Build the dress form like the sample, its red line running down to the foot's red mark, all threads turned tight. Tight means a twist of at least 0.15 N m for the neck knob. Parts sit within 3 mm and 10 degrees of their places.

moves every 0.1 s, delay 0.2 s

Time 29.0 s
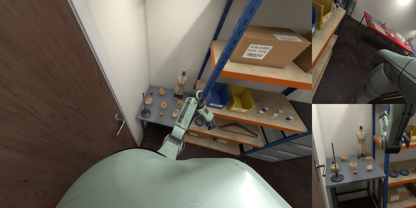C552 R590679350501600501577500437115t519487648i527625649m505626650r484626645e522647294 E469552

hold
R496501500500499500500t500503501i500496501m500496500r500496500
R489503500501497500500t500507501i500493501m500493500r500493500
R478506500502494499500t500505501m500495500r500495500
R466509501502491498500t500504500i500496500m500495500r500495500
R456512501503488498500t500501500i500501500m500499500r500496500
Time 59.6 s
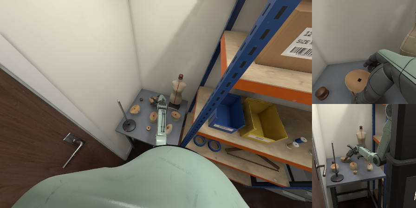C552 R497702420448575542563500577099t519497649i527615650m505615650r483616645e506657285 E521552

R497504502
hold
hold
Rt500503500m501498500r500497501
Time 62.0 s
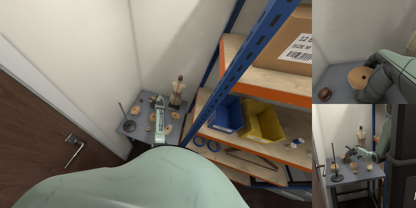C552 R495706422449575543564500577076t520510649i527605650m505604650r484600645e505657287 E521552

R500479500e500480499
R500480500e500480499
R500480500e500480500
R500481500e500480500
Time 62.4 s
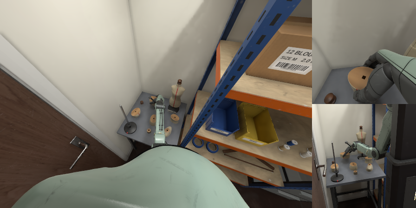C552 R495704422449575543564500577076t520510649i527605650m505604650r484600645e505657287 E521552

R500481500e500480500
R500480500e500480500
R500484500e500480500
R500491500e500484500
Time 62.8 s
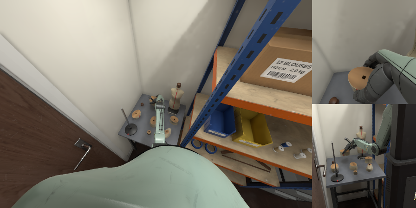C552 R495704422449575543564500577076t520510649i527605650m505604650r484600645e505657287 E521552

hold
hold
hold
hold
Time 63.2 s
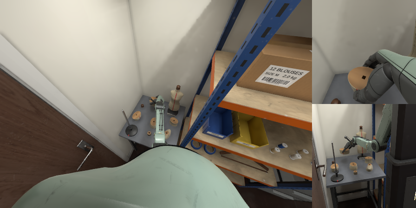C552 R495707422449575543564500577076t520510649i527605650m505604650r484600645e505656287 E521552

hold
R498494495500499500500
R495488490500497500500
R490481483500496500500
R486474476500494500500
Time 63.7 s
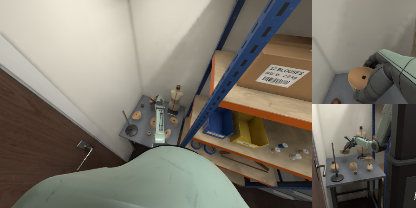C552 R494705422449575542564500577076t520510649i527605650m505604650r484600645e505657286 E521552

R483467471500492500500
R482464468500492501500
R481463467500491501500t501530497i499482499m501489499
R480463467500491500500
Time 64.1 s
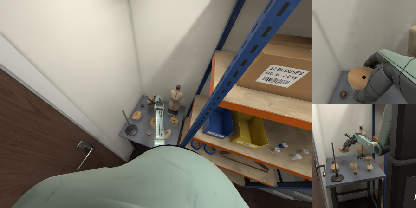C552 R489694412446575538557500582076t520510649i527604650m505604650r484600645e505660277 E521552

R480463467500491500500r500497500
R480463467500490501500
R480462467500490501500
R480463467499491500500
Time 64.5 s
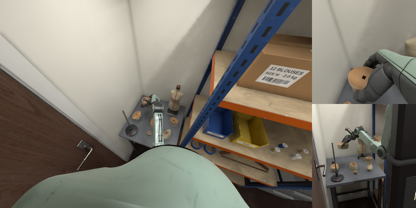C552 R480678397442575532547499588076t520510649i527605650m505604650r484600645e504663268 E521552

R480463467499491500500
R480463467499490501500
R480463467500491501500
R480463468500491501500
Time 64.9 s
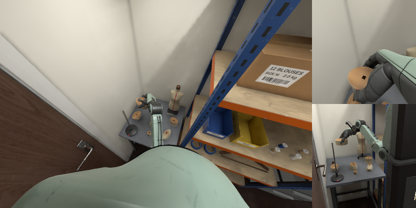C552 R471662382438575524535499594076t520509649i527604650m505604650r484600645e503664263 E521552

R481466470499491500500
R484470475499492500500
R488478482499494501500
R493486488500496501500
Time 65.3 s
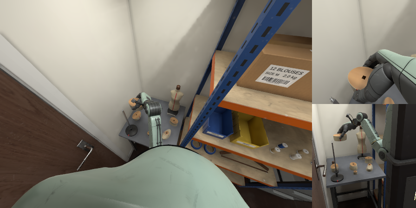C552 R463646368435575516523499597076t520509649i527604650m505604650r484600645e503663264 E521552

R497493494
hold
hold
hold
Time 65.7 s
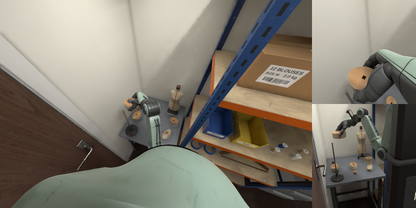C552 R459640361434574512517499599076t520509649i527604650m505604650r484600645e502663266 E521552

R495499500
R488500498499500500500
R479501495499499499500
R472501494
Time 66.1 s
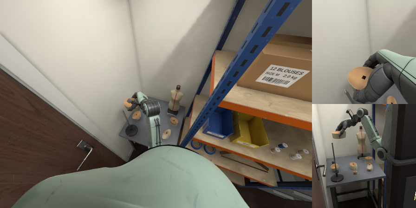C552 R458639361434574512517499599076t520509649i527604650m505604650r484600645e502663266 E521552

R469501494
R471501494500500499500
R478501495
R485501496
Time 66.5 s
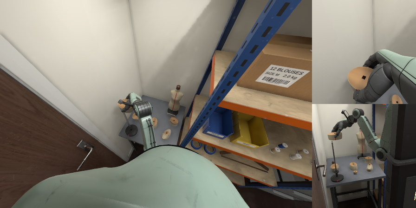C552 R447640359435575511516500599076t520509649i527604650m505604650r484600645e499663266 E521552

R493500498
hold
hold
hold
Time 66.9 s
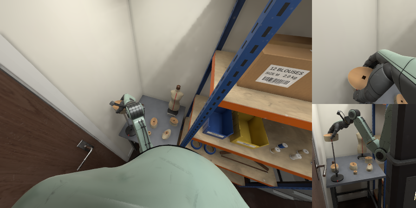C552 R439641357435576511516500599076t520509649i527604650m505604650r484600645e497663266 E521552

hold
R500500500
R500501500
R500503500
R500505500
R500505500
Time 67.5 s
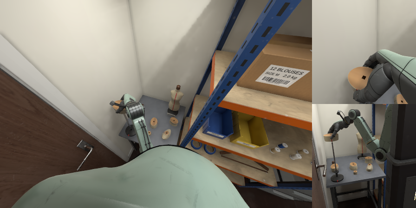C552 R440641357435575511516500599076t520509649i527604650m505604650r484600645e497663266 E521552

R500504500
R501504500
R501505500
R500505500
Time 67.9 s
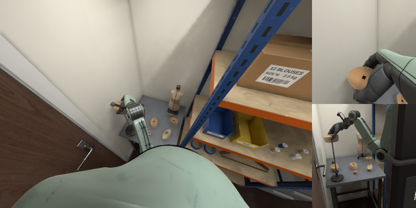C552 R439643358435575510516500599076t520509649i527604650m505604650r484600645e497663264 E521552

R500505499
R500505499
R500505500
R500504500
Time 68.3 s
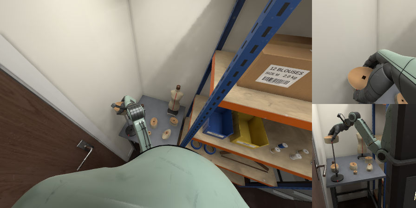C552 R440645357435575510516500599076t520509649i527604650m505604650r484600645e498664262 E521552

R500503500t500530496
hold
hold
R501500500
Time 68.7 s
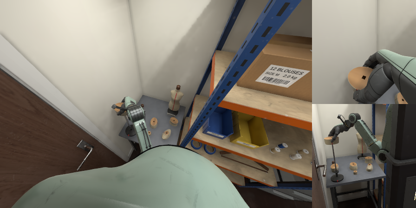C552 R439647357435575511516500599076t520509649i527604650m505604650r484600645e498664261 E521552

hold
R500505500
R500513500
R500525500
R500538500
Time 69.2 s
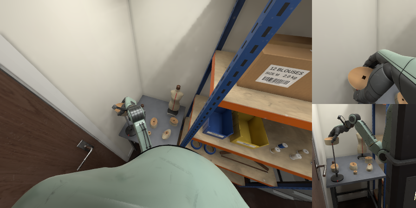C552 R440649357435575510516500599076t519509649i527604650m505604650r484600645e499664260 E521552

R500547500
R501549500500500500500
R501549500
R500550500
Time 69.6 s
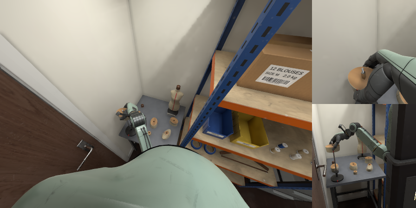C552 R439666358435576510516500599076t519509649i527604650m505604650r484600645e502665251 E521552

R500550500
R501550500
R501549500
R501549500
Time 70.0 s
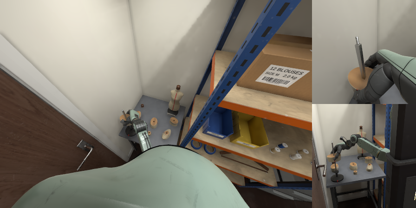C552 R439689358435576510515500599076t519509649i527604650m505604650r484600645e505665243 E521552

R500544500
R500535500
R500524500
R501514500
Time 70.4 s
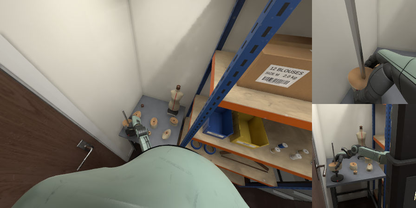C552 R439709358435575510516500599076t519509649i527604650m505604650r484600645e506665241 E521552

R501505500
R500501500
Rt502530496
hold
